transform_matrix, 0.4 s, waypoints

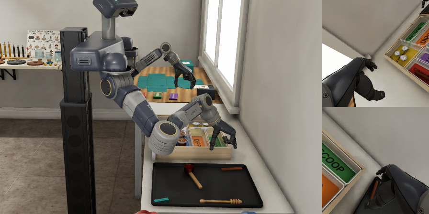R 526 -135 872, 0 0 -100, 99 16 0, 63, tips 15 -6 124, 15 100 125, 6 43 74, -10 40 66, -21 39 59. L 397 421 982, 0 0 -100, -97 26 0, 70, tips 15 -4 124, 24 -89 126, 6 -89 125, -10 -40 66, -21 -39 60. Base. Camera 211 -1525 1531, 3 94 -33, 100 -2 2
right matrix: -0.156 0.988 0.004 0.526 0.988 0.156 -0.004 -0.135 -0.004 0.004 -1.000 0.872; gripper: 0.063; thumb: 0.015 -0.006 0.124; index: 0.015 0.100 0.125; middle: 0.006 0.043 0.074; ring: -0.010 0.040 0.066; little: -0.021 0.039 0.059
left matrix: -0.258 -0.966 0.001 0.397 -0.966 0.258 -0.001 0.421 0.000 -0.001 -1.000 0.982; gripper: 0.070; thumb: 0.015 -0.004 0.124; index: 0.024 -0.089 0.126; middle: 0.006 -0.089 0.125; ring: -0.010 -0.040 0.066; little: -0.021 -0.039 0.060
base: 0.000 0.000 0.000

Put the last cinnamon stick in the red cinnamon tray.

right matrix: -0.179 0.984 0.001 0.550 0.984 0.179 0.003 -0.172 0.003 0.001 -1.000 0.859; gripper: 0.070; thumb: 0.015 -0.011 0.124; index: 0.015 0.104 0.125; middle: 0.006 0.044 0.075; ring: -0.010 0.041 0.066; little: -0.021 0.039 0.060
left matrix: -0.258 -0.966 0.001 0.397 -0.966 0.258 -0.001 0.420 0.001 -0.001 -1.000 0.982; gripper: 0.071; middle: 0.006 -0.090 0.125
